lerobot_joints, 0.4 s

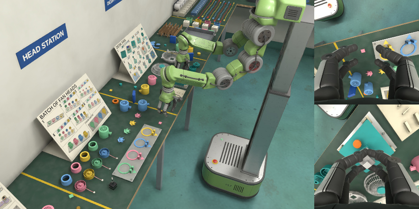R joints -18 21 3 80 131 132 102, 528 -55 87, 0 0 -100, 68 73 -1, 0, tips 20 -2 145, 18 7 145, -18 9 145, -18 -8 145. L joints 35 2 42 66 125 141 -15, 451 454 142, 0 0 -100, 27 96 0, 38, tips 18 27 146, 18 -27 147, -18 -27 146, -18 27 146. Torso joints 786. Base. Camera 72 1605 1197, 27 -72 -64, -93 -38 3
{"right_j1.pos": -17.7, "right_j2.pos": 21.3, "right_j3.pos": 3.2, "right_j4.pos": 80.3, "right_j5.pos": 131.3, "right_j6.pos": 132.4, "right_j7.pos": 102.0, "right_grip.pos": 0, "right_thumb_x.pos": 19.8, "right_thumb_y.pos": -2.2, "right_thumb_z.pos": 145.2, "right_index_x.pos": 18.4, "right_index_y.pos": 6.9, "right_index_z.pos": 145.5, "right_middle_x.pos": -18.4, "right_middle_y.pos": 8.7, "right_middle_z.pos": 144.8, "right_ring_x.pos": -18.4, "right_ring_y.pos": -7.6, "right_ring_z.pos": 144.8, "left_j1.pos": 34.9, "left_j2.pos": 1.9, "left_j3.pos": 41.9, "left_j4.pos": 65.6, "left_j5.pos": 125.5, "left_j6.pos": 140.9, "left_j7.pos": -15.2, "left_grip.pos": 30, "left_thumb_x.pos": 18.5, "left_thumb_y.pos": 26.8, "left_thumb_z.pos": 146.4, "left_index_x.pos": 18.4, "left_index_y.pos": -26.9, "left_index_z.pos": 146.8, "left_middle_x.pos": -18.4, "left_middle_y.pos": -27.3, "left_middle_z.pos": 146.4, "left_ring_x.pos": -18.4, "left_ring_y.pos": 27.1, "left_ring_z.pos": 146.5, "t1.pos": 786.1, "forward.pos": 0.0, "left.pos": 0.0, "turn_left.pos": 0.0}

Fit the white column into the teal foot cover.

{"right_j1.pos": -17.8, "right_j2.pos": 21.0, "right_j3.pos": 3.6, "right_j4.pos": 80.7, "right_j5.pos": 130.6, "right_j6.pos": 133.3, "right_j7.pos": 101.6, "right_grip.pos": 0, "right_thumb_x.pos": 18.3, "right_thumb_y.pos": 23.0, "right_thumb_z.pos": 128.6, "right_index_x.pos": 18.4, "right_index_y.pos": -28.6, "right_index_z.pos": 121.1, "right_middle_x.pos": -18.4, "right_middle_y.pos": -24.7, "right_middle_z.pos": 123.3, "right_ring_x.pos": -18.4, "right_ring_y.pos": 26.9, "right_ring_z.pos": 121.7, "left_j1.pos": 35.0, "left_j2.pos": 1.6, "left_j3.pos": 42.1, "left_j4.pos": 65.9, "left_j5.pos": 125.5, "left_j6.pos": 141.0, "left_j7.pos": -15.3, "left_grip.pos": 30, "left_thumb_x.pos": 18.5, "left_thumb_y.pos": 27.2, "left_thumb_z.pos": 146.3, "left_index_x.pos": 18.4, "left_index_y.pos": -27.1, "left_index_z.pos": 146.0, "left_middle_x.pos": -18.4, "left_middle_y.pos": -28.0, "left_middle_z.pos": 146.3, "left_ring_x.pos": -18.4, "left_ring_y.pos": 26.9, "left_ring_z.pos": 146.5, "t1.pos": 786.9, "forward.pos": 0.0, "left.pos": 0.0, "turn_left.pos": 0.0}
